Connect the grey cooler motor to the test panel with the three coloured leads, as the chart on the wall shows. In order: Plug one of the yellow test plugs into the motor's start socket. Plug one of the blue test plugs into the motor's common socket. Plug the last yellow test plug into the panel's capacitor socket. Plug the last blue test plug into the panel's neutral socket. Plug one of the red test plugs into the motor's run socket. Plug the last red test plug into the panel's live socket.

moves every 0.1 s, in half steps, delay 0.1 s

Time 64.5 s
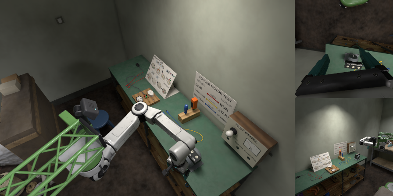C546 R517750343500600500424500565094e471698411

hold
B502499501
B506498502
B511496504
B517493507
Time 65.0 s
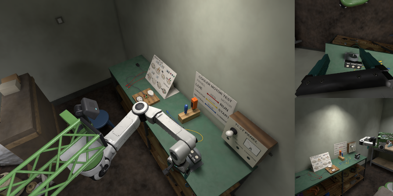C546 R518750345500600500424500565094e471698412

B522491509
B526490510
B530489512
R500500500 B533488513
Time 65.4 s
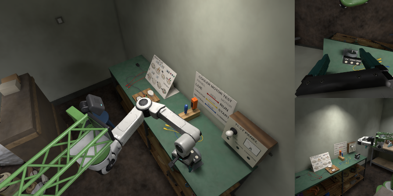C546 R526750354500600500422500562094e477698420

B535486514
B537486515
B537486515
B536486514
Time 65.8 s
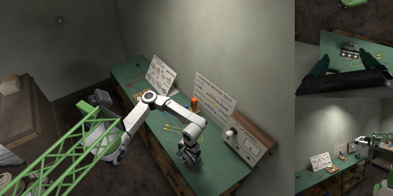C546 R537750370500600500419500559094e484698432

B534487514
B532488513
B529489511
B524491509
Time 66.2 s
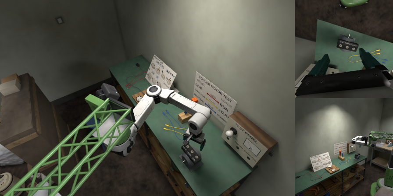C546 R546750384500600500417500556094e492698445

B519493508
B514495506
B508497503
hold
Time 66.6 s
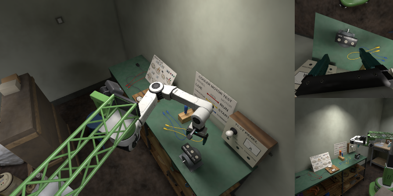C546 R551750392500600500416500554094e496698453

hold
hold
R498498501501506498460
R495496503503514497460
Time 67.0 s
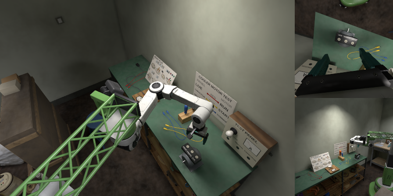C546 R551750392500600500416500555094e496698454

R495494503506524493460
R497492503509530492500
R496492505509534492460
R494492505509536492460
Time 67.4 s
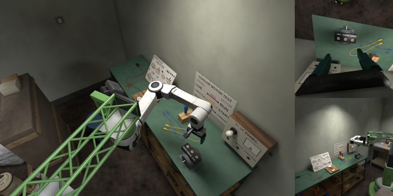C546 R550749393505600504427501568077e495697454

R496494505510536493460
R496494505510536493500e491486504
R496494505512536493500
R494492505512536493500
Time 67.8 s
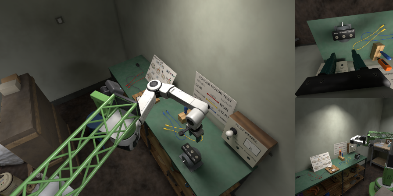C546 R549748394512599509447499585045e493695455

R495492503512536495500
R496494505514536496500
R496494505516536496500e493482502
R496492505516534496500
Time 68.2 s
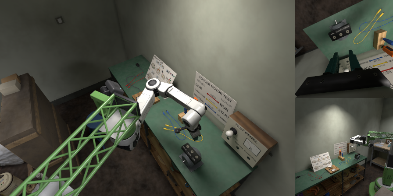C546 R549747395519597514471492595032e491692455

R494492505514530496500
R494492505511528497500
R495494503509522498500
R498496501506514500500
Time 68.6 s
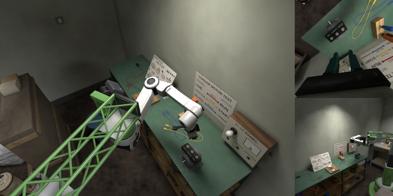C546 R547745396525595519492483598032e490689455

R498498501504506499500
hold
R500498500
hold
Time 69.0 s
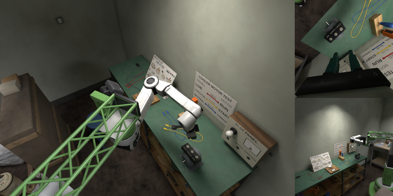C546 R547745396526594520496480598032e489688455

hold
R493518504e493504504
R485540510
R476560518501502504500
R467574526502504509500
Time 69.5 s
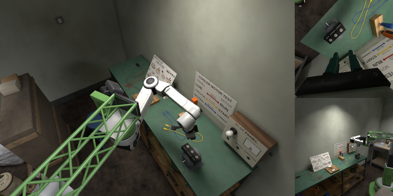C546 R546749397526594520496480598032e488690456

R461586532504506516500e472538517
R459590542504508522500
R457588548505510526500
R456584552506512529500
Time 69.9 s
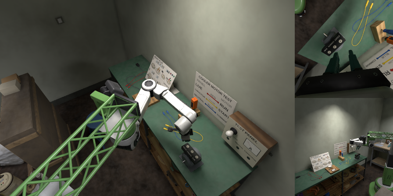C546 R538766404517596521503478598032e483698459

R455582556506512531500
R455578560505512533500e481520507
R456574564504514535500e489514503
R457568569504514535500
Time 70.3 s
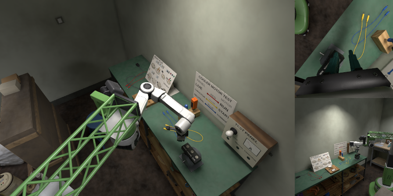C546 R529783416498597524516477596032e477705461

R458566571503512534500
R460560574503512534500
R461556578501512534500
R459552582500512535500
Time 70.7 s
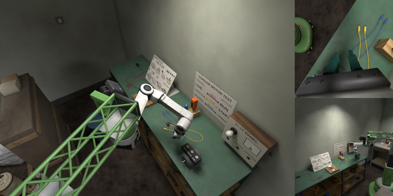C546 R519799433473592527532482593032e475710462

R460550586501512534500e505516497
R463546589499512531500e509512496
R466540594498510529500
R469536593498508527500
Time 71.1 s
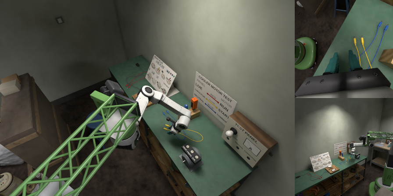C546 R512808449456585529542491590032e476713461

R473534584500506521500
R479532571500506515500
R488532547500504508500
R496528522501502504500
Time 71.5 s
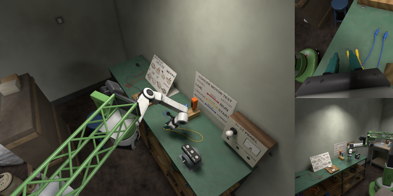C546 R506816466445578531547499588032e476717461

R499518504
hold
hold
hold
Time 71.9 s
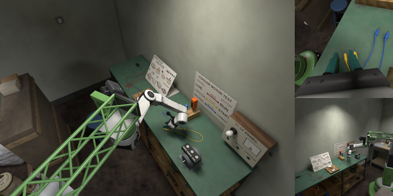C546 R506820469443576531548500588032e477721460

hold
hold
R501514502500500500494
R501530502
R500544500e495546490
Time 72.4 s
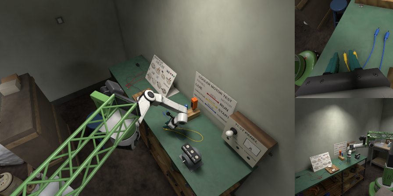C546 R506822469443576531548500588032e477721460

R500546500e497548489
R498542499e499536489
R500530500e507520492
R500518500
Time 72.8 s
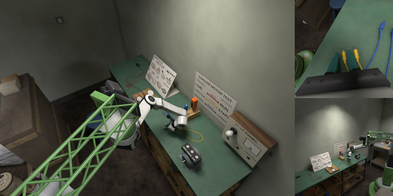C546 R506831469443576531548500588026e478730457

R500510500
hold
hold
R500502500500500500474
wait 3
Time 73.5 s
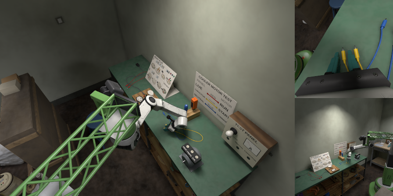C546 R506832470443576531548500588026e478732457

hold
hold
hold
hold
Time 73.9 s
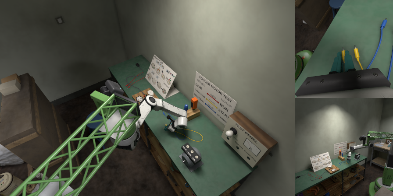C546 R506832469443576531548500588011e479732457

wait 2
R501482498499500498500
R506462495500500494500
R526450481499498483500
R546454463497496474500
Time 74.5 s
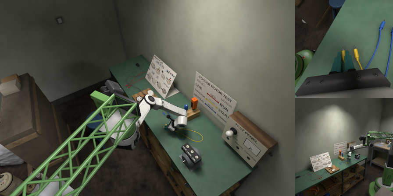C546 R506829469445577531548499588011e477729458

R555458456497492468500e480468513
R553464453496492463500e478472512
R551468454496492463500
R544472455496492463500
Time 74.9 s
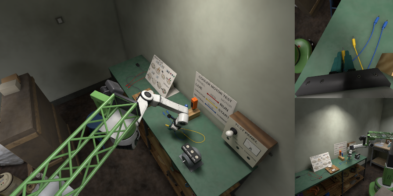C546 R517820461462588528543490590011e472722461

R542474456494492463500
R538474455494492463500
R538472457494492463500
R536472456492492462500e459500505
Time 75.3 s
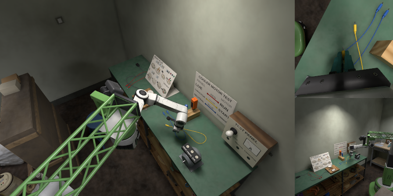C546 R526814451485596523534483592011e465721463

R533472458492492462500
R531472457492492464500
R527472456490492464500
R528470454490492464500
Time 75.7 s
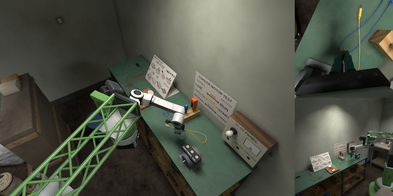C546 R533808443510598518524480595011e456722463

R526468453490492464500
R524466453490492464500
R522464452488492463500e455528491
R521464450487494465500
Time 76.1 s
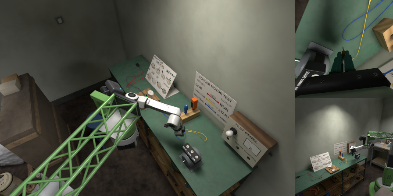C546 R538802433534593512513482598011e446727462

R517462449487494465500
R516460446487494465500
R514458439485494464500
R509458434485494464500
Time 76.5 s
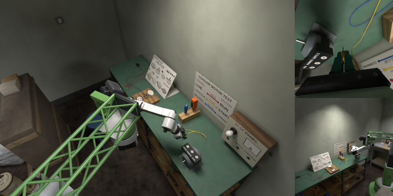C546 R542794422556583506505489599011e437735459

R501464432486494469500
R496476434489496474500
R496498457493498481500
R497518480495498490500
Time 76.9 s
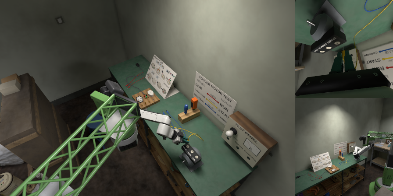C546 R543787409573568502499499600011e429748451

R499518496
R501508498
hold
hold
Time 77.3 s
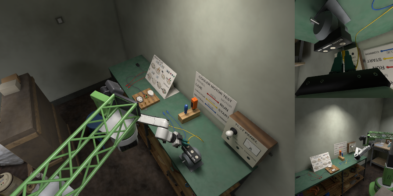C546 R543790406576565501498501600011e426752448

hold
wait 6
R500506500
R500512500501502498500
R500512500
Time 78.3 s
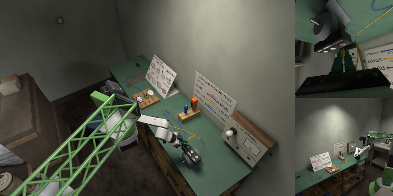C546 R543790406576565501499501600011e426752448

R499508502
R499506502
R500508500
R500510500
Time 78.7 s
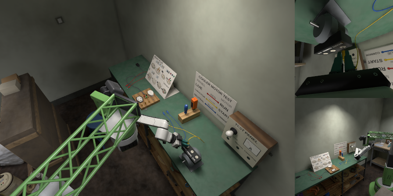C546 R543792406576565500499501600011e425753447

R500512500
R498516499499498502500
R498520499
R498522499499500504500
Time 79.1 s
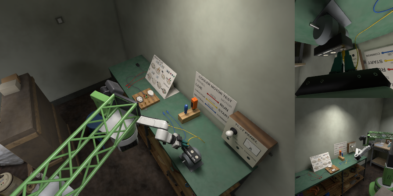C546 R543794406577564501499501600011e425754446

R498524501
R498520499
hold
R498506499
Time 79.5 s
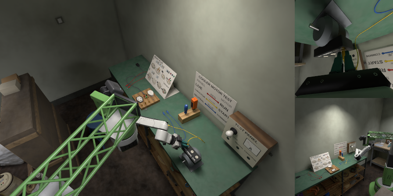C546 R543796406577563500499501600011e424754446

R500498500501500504500
R500496500
hold
hold
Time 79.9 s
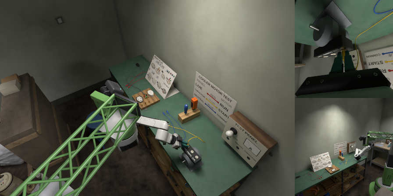C546 R543796406576565500499501600011e425754446

R500496500501500498510
hold
hold
hold
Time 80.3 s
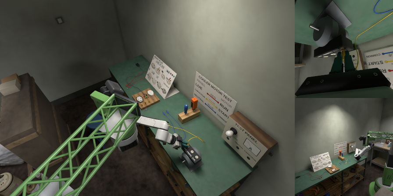C546 R543796406576565500499501600011e425754446

hold
hold
hold
hold
R484486499
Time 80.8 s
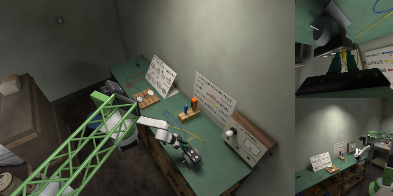C546 R543795406577564500499501600021e425754446

R468476503501500502500
R460486517508502509500
R463506535516506515511e492444529
R473522544524510519500e512438537
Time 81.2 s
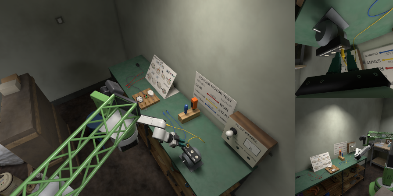C546 R536793410573568503501495600021e420747449

R482530547527512522500
R487530544526512524500
R490528543526512526500
R490526541526512526500
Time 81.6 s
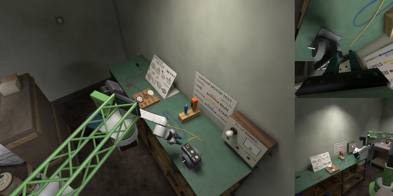C546 R532799419561579511512477597032e428736457

R491526539526514526500
R489524536525514528500
R489522536525514528500
R489520536523514528500
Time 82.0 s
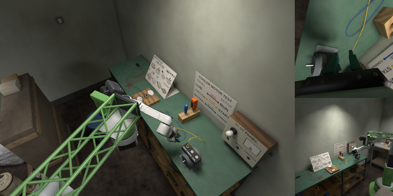C546 R531804426548586519525466590032e436729461

R490520535521514529500
R490518535521514529500
R490518535521516529500
R489516536520516531500
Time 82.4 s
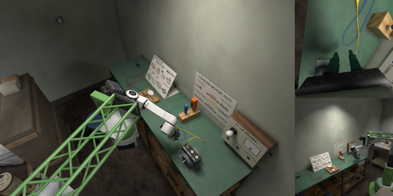C546 R528808434533590528542459581032e448722463

R489516536518516530500e564464502
R488516534518516532500e563470500
R490514535516516532500
R489514536516514532500
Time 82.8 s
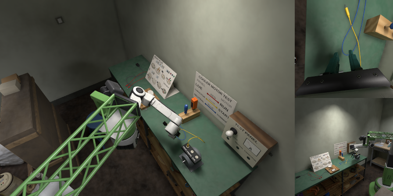C546 R526811441516591538561461569032e460715464

R489514538516514532500
R487514538515516534500
R486512540513516533500
R488512542511514532500
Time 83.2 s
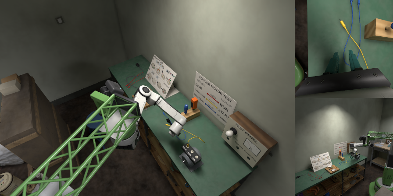C546 R524814449500589546576470558032e470713463

R487512544511514534500
R487512546511514534500
R485512552511514534500e528512489
R484514562509512534500e510522495
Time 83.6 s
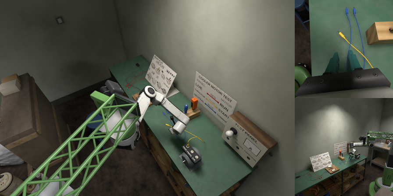C546 R521817459484583554587486547032e479712461

R481516572506510529500e492536498
R477518587503506518500e469530506
R473518598502504507500e457516510
R473514607e453508511
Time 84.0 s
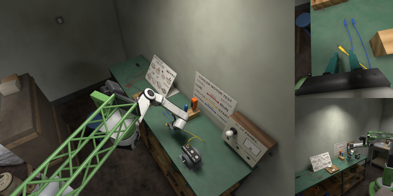C546 R516821475473577558591500542032e477718460

R473510607e443518510
R469504608e445516509
R467500605
R469494597
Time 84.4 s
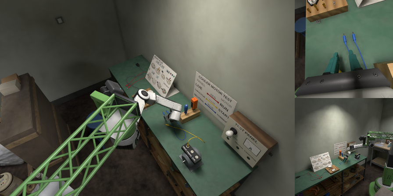C546 R510823498473577558591501541032e467721462

R472496581
R480506553
R490516526
R495514509
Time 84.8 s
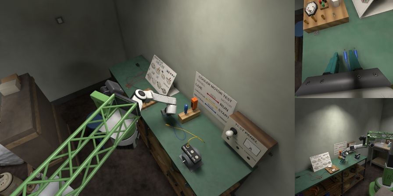C546 R505823512473577558591500541032e462721463

hold
hold
hold
hold
R502510501500500500494
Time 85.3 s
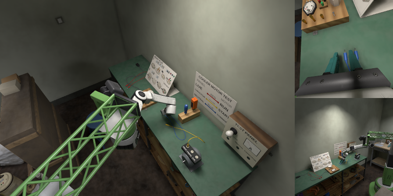C546 R505825513473577559591500541032e462723463

R502520501
R502526501
R502526501
R502522501
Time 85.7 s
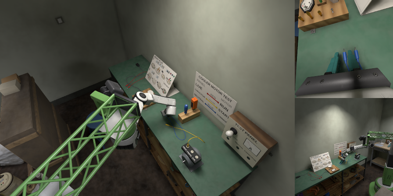C546 R505829513473577559591500541026e463726462

R501518498
R501512498
R500508500
R500504500
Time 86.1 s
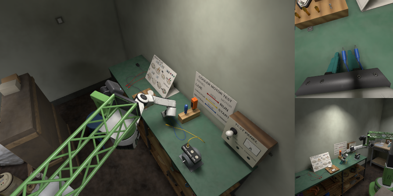C546 R505832513473577559591500541026e464729461

hold
R500504500500502500474
hold
hold
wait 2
